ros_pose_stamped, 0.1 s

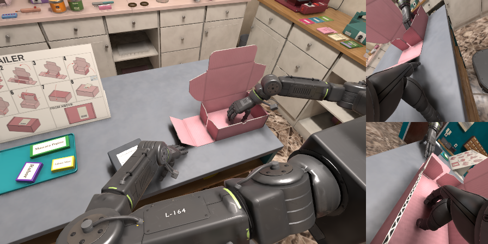R 473 -44 15, 0 0 -100, 18 98 0, 36, tips 13 15 105, 18 64 105, 3 62 105, -11 62 102, -24 64 91. L 360 301 3, -6 7 -100, -56 82 9, 81, tips 11 25 96, 22 -120 83, 3 -128 86, -15 -122 82, -32 -103 73. Base. Camera 3 441 685, 60 -28 -75, -37 -93 5
right_pose: {position: {x: 0.4729, y: -0.0438, z: 0.0151}, orientation: {x: 0.090, y: 0.996, z: -0.001, w: 0.000}}
right_gripper: {position: 0.0355}
right_thumb: {thumb_x: 0.0129, thumb_y: 0.0151, thumb_z: 0.1047}
right_index: {index_x: 0.0180, index_y: 0.0640, index_z: 0.1053}
right_middle: {middle_x: 0.0033, middle_y: 0.0625, middle_z: 0.1053}
right_ring: {ring_x: -0.0108, ring_y: 0.0624, ring_z: 0.1022}
right_little: {little_x: -0.0236, little_y: 0.0641, little_z: 0.0914}
left_pose: {position: {x: 0.3604, y: 0.3006, z: 0.0027}, orientation: {x: 0.296, y: -0.954, z: -0.042, w: 0.016}}
left_gripper: {position: 0.0806}
left_thumb: {thumb_x: 0.0114, thumb_y: 0.0255, thumb_z: 0.0960}
left_index: {index_x: 0.0222, index_y: -0.1198, index_z: 0.0827}
left_middle: {middle_x: 0.0032, middle_y: -0.1285, middle_z: 0.0858}
left_ring: {ring_x: -0.0147, ring_y: -0.1217, ring_z: 0.0818}
left_little: {little_x: -0.0316, little_y: -0.1028, little_z: 0.0727}
base: {forward: 0.0000, left: 0.0000, turn_left: 0.000}

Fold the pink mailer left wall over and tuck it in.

right_pose: {position: {x: 0.4724, y: -0.0462, z: 0.0050}, orientation: {x: 0.090, y: 0.996, z: -0.001, w: -0.002}}
right_gripper: {position: 0.0458}
right_thumb: {thumb_x: 0.0118, thumb_y: 0.0077, thumb_z: 0.1048}
right_index: {index_x: 0.0184, index_y: 0.0684, index_z: 0.1057}
right_middle: {middle_x: 0.0032, middle_y: 0.0647, middle_z: 0.1058}
right_ring: {ring_x: -0.0108, ring_y: 0.0626, ring_z: 0.1022}
right_little: {little_x: -0.0236, little_y: 0.0643, little_z: 0.0914}
left_pose: {position: {x: 0.3871, y: 0.2623, z: 0.0009}, orientation: {x: 0.297, y: -0.954, z: -0.042, w: 0.014}}
left_thumb: {thumb_x: 0.0114, thumb_y: 0.0257, thumb_z: 0.0959}
left_index: {index_x: 0.0224, index_y: -0.1223, index_z: 0.0801}
left_middle: {middle_x: 0.0032, middle_y: -0.1286, middle_z: 0.0856}
left_ring: {ring_x: -0.0148, ring_y: -0.1218, ring_z: 0.0817}
left_little: {little_x: -0.0325, little_y: -0.1048, little_z: 0.0697}
base: {forward: -0.0001, left: 0.0000, turn_left: 0.000}
